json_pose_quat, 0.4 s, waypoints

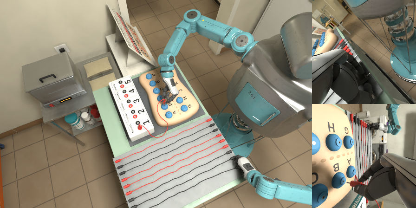R 479 -299 978, 62 9 -78, -17 99 -2, 0, tips 18 36 124, 18 57 126, 7 45 63. L 347 190 858, 0 1 -100, 28 96 1, 15, tips 17 -25 107, 17 -68 108, 6 -44 74. Base. Camera 757 87 1896, -22 -39 -89, -83 56 -3
{"right": {"position": [0.479, -0.299, 0.978], "rotation": [0.334, -0.084, 0.939, 0.019], "gripper": 0.000, "thumb": [0.018, 0.036, 0.124], "index": [0.018, 0.057, 0.126], "middle": [0.007, 0.045, 0.063]}, "left": {"position": [0.347, 0.190, 0.858], "rotation": [0.001, 0.143, 0.990, 0.004], "gripper": 0.015, "thumb": [0.017, -0.025, 0.107], "index": [0.017, -0.068, 0.108], "middle": [0.006, -0.044, 0.074]}, "base": [0.000, 0.000, 0.000]}

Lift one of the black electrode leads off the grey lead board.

{"right": {"position": [0.478, -0.299, 0.978], "thumb": [0.019, 0.056, 0.116], "index": [0.020, 0.035, 0.116], "middle": [0.007, 0.044, 0.063]}, "left": {"position": [0.347, 0.190, 0.853], "gripper": 0.013, "thumb": [0.017, -0.026, 0.106], "index": [0.018, -0.065, 0.108]}}
